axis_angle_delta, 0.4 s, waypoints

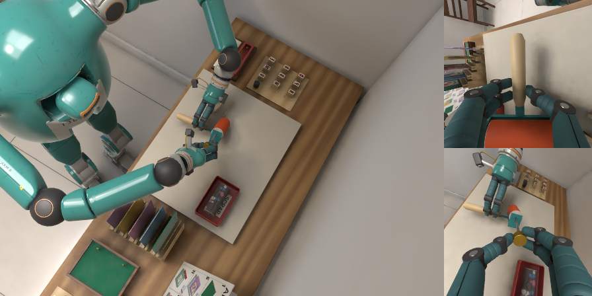R 476 187 182, -7 69 -72, 81 46 36, 11, tips 0 -14 145, 12 14 145, -12 13 145. L 387 258 72, 18 -71 -68, -15 67 -73, 15, tips 0 18 145, 12 -15 146, -12 -13 145. Base. Camera 740 -150 1412, -17 28 -94, 72 69 7

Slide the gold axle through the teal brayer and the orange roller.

right position: -1.1 3.0 -3.6; rotation: -0.57 0.54 0.62 0.6; gripper: 0.0; thumb: 0.0 0.1 0.2; index: 0.0 -0.1 0.2; middle: 0.0 -0.1 0.2
left position: 0.2 -0.3 0.4; rotation: -0.55 -0.78 -0.30 0.9; gripper: 0.1; thumb: 0.0 -3.0 -1.5; index: 0.0 2.2 -1.0; middle: 0.0 1.9 -0.9
base: 0.0 0.0 0.0
